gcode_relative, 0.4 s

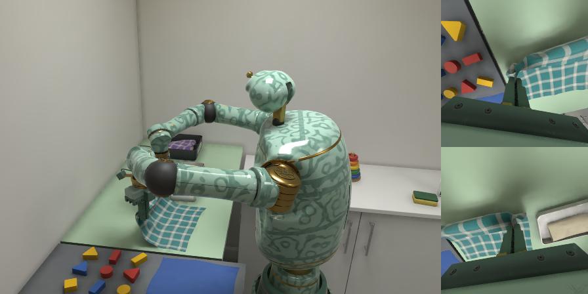R 532 -87 102, -1 -1 -100, 1 -100 1, 2. L 529 121 105, -1 1 -100, -52 -86 0, 3. Base. Camera 128 1188 857, 13 -91 -40, -99 -15 3

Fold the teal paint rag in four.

T1 G91 G1 X48.5 Y0.4 Z-8.8 A0.0 B0.0 C0.0 S0.0
T2 G91 G1 X49.0 Y0.0 Z-8.3 A0.0 B0.0 C0.0 S0.0
